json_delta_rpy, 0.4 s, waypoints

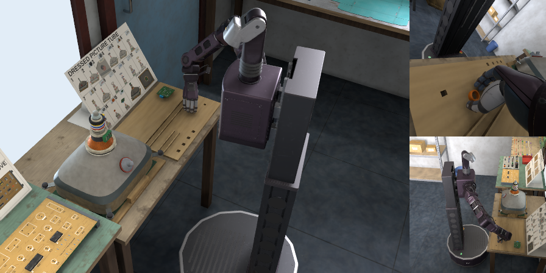R 329 -365 723, 0 0 -100, -34 94 0, 33, tips 13 17 105, 18 62 105, 3 63 106, -11 63 102, -23 64 92. Base. Camera -118 1130 2067, 18 -69 -70, -96 -28 3

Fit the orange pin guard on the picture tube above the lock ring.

{"arm": {"position": {"x": -1.1, "y": -0.7, "z": 0.4}, "grip": 0.19, "thumb": {"thumb_x": 0.1, "thumb_y": 9.6, "thumb_z": 0.0}, "index": {"index_x": 0.0, "index_y": -8.9, "index_z": 0.0}, "middle": {"middle_x": 0.0, "middle_y": -10.7, "middle_z": 0.1}, "ring": {"ring_x": 0.0, "ring_y": -10.0, "ring_z": 0.0}, "little": {"little_x": -0.1, "little_y": -8.2, "little_z": 0.0}}, "base": {"forward": 0.1, "left": 0.0, "turn_left": 0.0}}
